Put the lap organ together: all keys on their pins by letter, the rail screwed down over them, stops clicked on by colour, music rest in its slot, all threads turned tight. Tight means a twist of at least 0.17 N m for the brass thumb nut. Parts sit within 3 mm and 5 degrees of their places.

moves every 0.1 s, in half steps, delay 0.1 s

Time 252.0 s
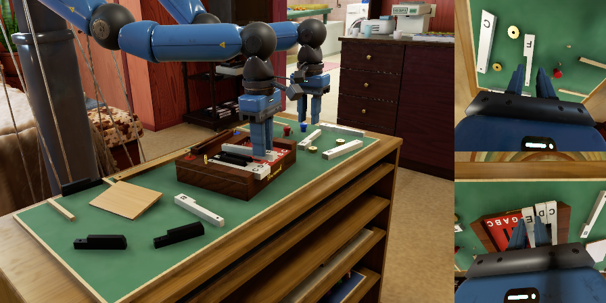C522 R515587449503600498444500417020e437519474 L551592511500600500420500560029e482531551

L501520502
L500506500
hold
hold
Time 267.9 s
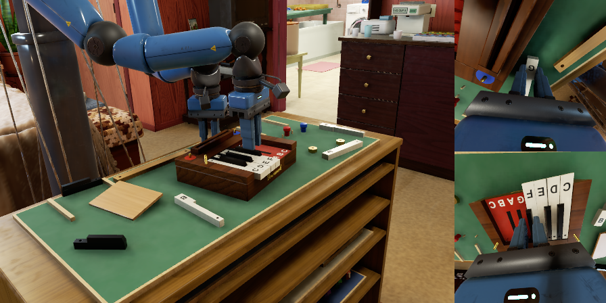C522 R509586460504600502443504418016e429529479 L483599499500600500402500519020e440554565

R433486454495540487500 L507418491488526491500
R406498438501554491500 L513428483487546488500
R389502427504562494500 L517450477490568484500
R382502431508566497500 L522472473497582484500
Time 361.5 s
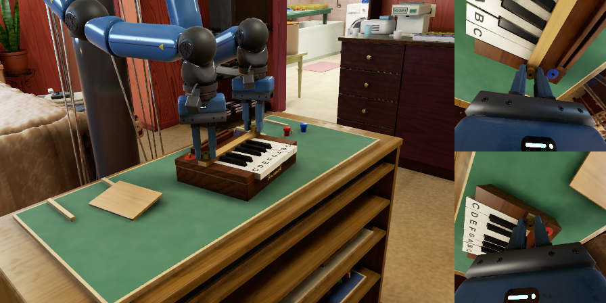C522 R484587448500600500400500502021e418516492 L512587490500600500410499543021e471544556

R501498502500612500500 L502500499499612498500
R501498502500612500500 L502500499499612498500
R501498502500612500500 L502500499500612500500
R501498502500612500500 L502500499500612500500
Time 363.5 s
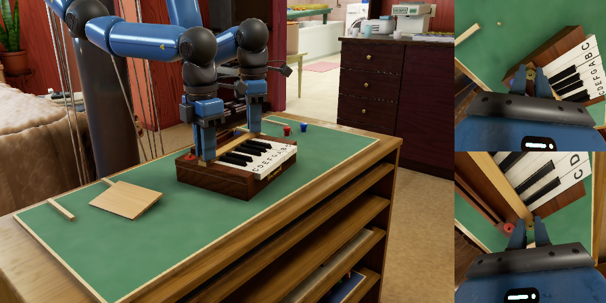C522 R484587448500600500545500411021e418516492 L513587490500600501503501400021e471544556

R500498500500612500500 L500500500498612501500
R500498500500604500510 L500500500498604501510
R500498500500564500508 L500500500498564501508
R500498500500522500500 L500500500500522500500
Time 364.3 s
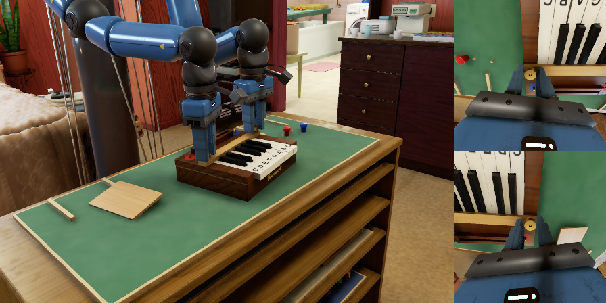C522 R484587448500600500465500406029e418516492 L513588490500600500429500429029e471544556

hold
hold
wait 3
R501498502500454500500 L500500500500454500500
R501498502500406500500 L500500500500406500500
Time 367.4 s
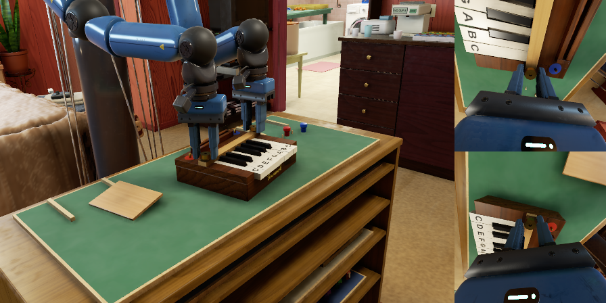C522 R484587448500600500400500507029e418516492 L512588490500600501412499548029e471544556

R500498500498436501500 L500500500500436500500
R500498500500478500500 L500500500500478500500
R498500501500496500500
R500500500
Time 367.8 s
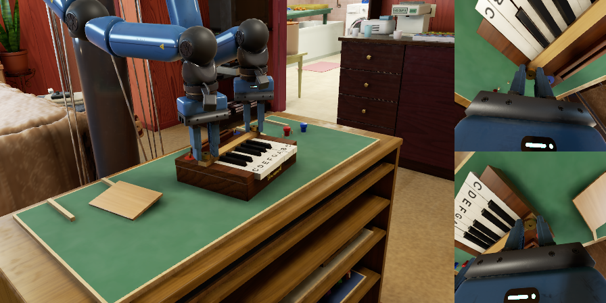C522 R484587448500600500409500458029e418516492 L512588490499600501400499500021e471544556

hold
hold
hold
R501500502500548500500 L501498502499546498500
R501500502500594500500 L501498502499594498500
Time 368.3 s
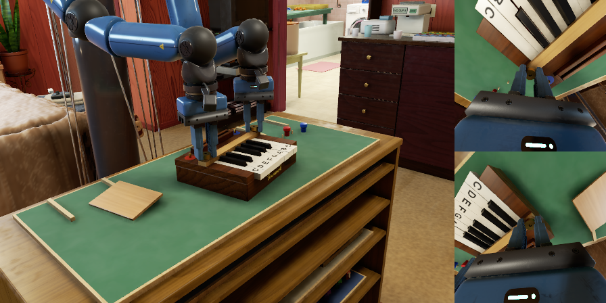C522 R484587448500600500409500458021e418516492 L512588490499600501400499500021e471544556

R500500500500610500500 L501498502499610498500
R500500500500612500500 L501498502499612498500
R500500500500612500500 L502498499500612500500
R500500500500612500500 L502498499500612500500
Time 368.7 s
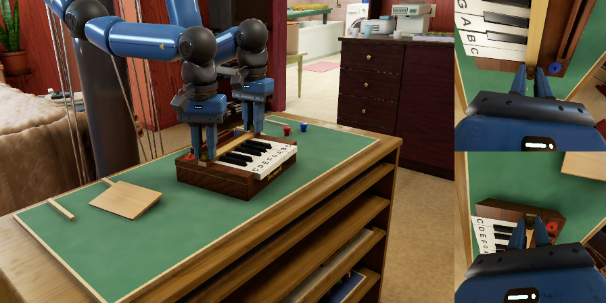C522 R483587448500600500406500533021e418516492 L512588490500600500428500569021e470544557

R501500502500612500500 L502498499499612498500
R501500502500612500500 L502498499499612498500
R501500502500612500500 L502500499500612500500
R501500502500612500500 L502500499500612500500
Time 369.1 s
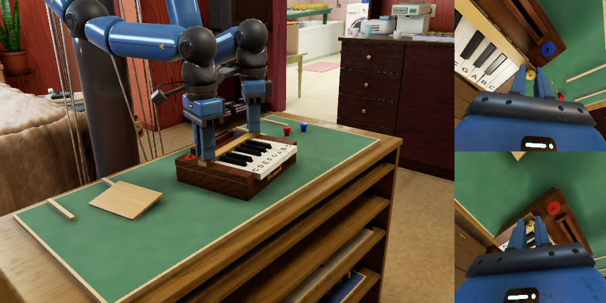C522 R483587448500600500462500592021e418516492 L512588490500600501504499600021e470544557

R501500502500612500500 L502500499498612501500
R501500502500612500500 L502500499498612501500
R501500502500612500500 L501500497497612499500
R501500502500612500500 L501500497497612499500
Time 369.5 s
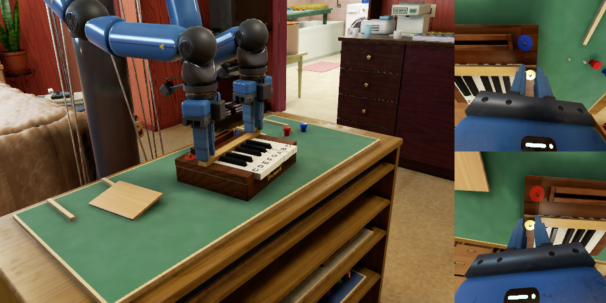C522 R483587448500600500544500590021e418516492 L512588490500600501577500563021e470544557

R501500502500612500500 L501500497497612499500
R501500502500612500500 L501500497500612500500
R501500502500612500500 L501500497500612500500
R501502502500612500500 L501500497497612499500
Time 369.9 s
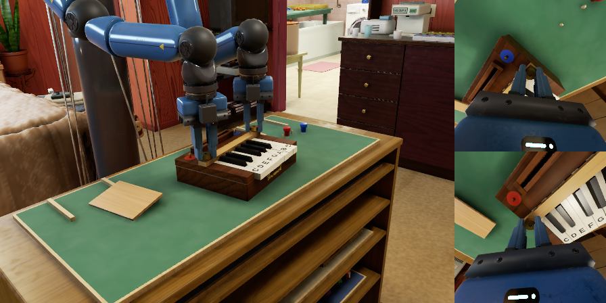C522 R484587448500600500596500527021e418516492 L512588490500600501599500484021e471544557

R501502502500612500500 L499500498498612501500
R500502500500612500500 L499500498498612501500
R500502500500612500500 L499500498500612500500
R500502500500612500500 L499500498500612500500
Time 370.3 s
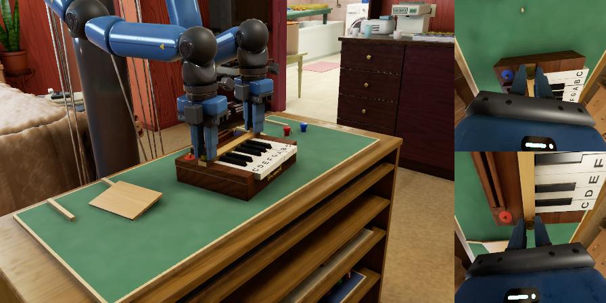C522 R484587448500600500584500445021e418516492 L513588490500600501554501416021e471544556

R500502500500612500500 L499500498500612500500
R500502500500612500500 L499500498498612501500
R500502500500612500500 L499500498498612501500
R501502502500604500510 L498500501500606500500
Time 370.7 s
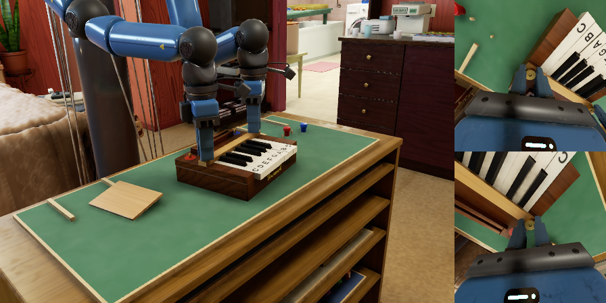C522 R484587448500600500515500401021e418516492 L513588490500600501473501404021e471544556

R500502500500564500508 L498500501500566500500
R500502500500522500500
L500500500498504501500
hold
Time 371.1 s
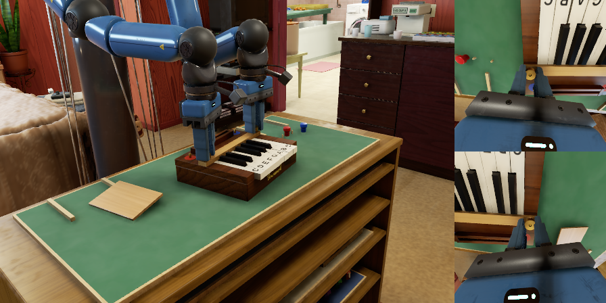C522 R484587448500600500465500406023e418516492 L513588490500600501430500429021e471544556

R500498500
hold
hold
hold
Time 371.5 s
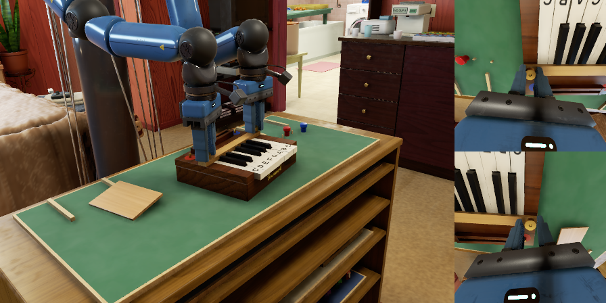C522 R484587448500600500466500406029e418516492 L513588490500600500429500429021e471544556

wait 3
R500500500
hold
hold
R500500500500454500500 L500500500500500500510
R500500500499408498500 L500500500500500500508
R500500500499390498500
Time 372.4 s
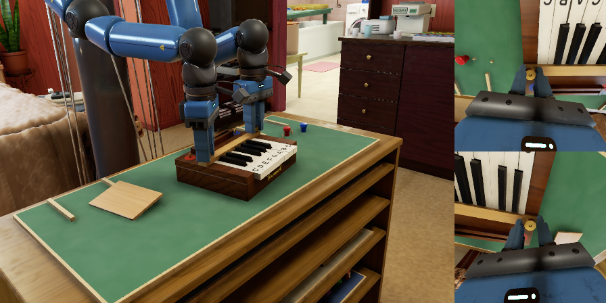C522 R484588448500600500489500401029e418516492 L513588490500600500429500429021e471544556

R498500501500388500500 L500500500500492500500
R500500500500388500500 L498500501500452500500
R501498502500388500500 L498498501500410500500
R501498502500388500500 L500498500500392500500
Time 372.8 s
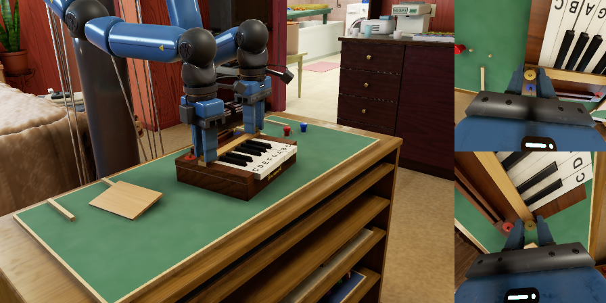C522 R484588448500600500567500426029e418516492 L512588490500600500449500414029e470544557

R498500501500388500500 L500500500500390500500
R500500500500388500500 L500500500500388500500
R500500500500388500500 L500500500500388500500
R500500500500388500500 L500498500500388500500
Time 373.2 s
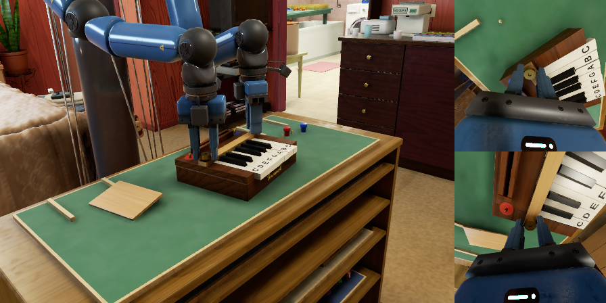C522 R484588448500600500600500501029e418516492 L512588490500600500530500405029e470544557

R498500501500388500500 L500498500500388500500
R500498500500390500500 L500500500500388500500
R500498500500390500500 L498500501500388500500
R500498500500388500500 L498500501498388501500
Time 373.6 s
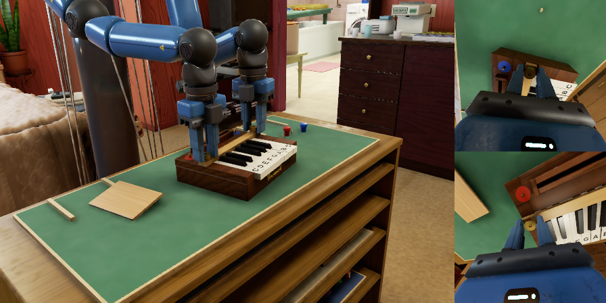C522 R484588448500600500566500575029e418516492 L513588490500600501591500459029e470544556

R500500500500388500500 L501500502499390503500
R500500500500388500500 L501500502501390502500
R500500500499388498500 L500498500500388500500
R500498500499388498500 L500498500500388500500
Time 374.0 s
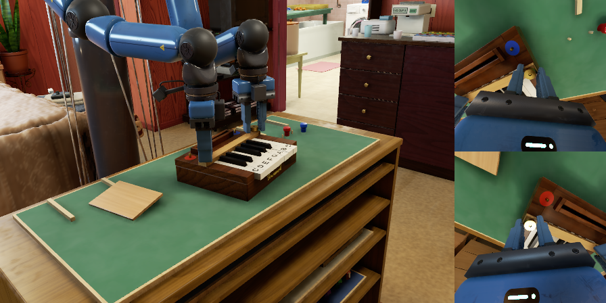C522 R484588448500600500487500599029e418516492 L513588490500600500591500541029e470544557

R498498501500388500500 L498500501501388502500
R498500501500388500500 L500500500501388502500
R500500500500388500500 L500500500500388500500
R500500500500388500500 L500498500500388500500
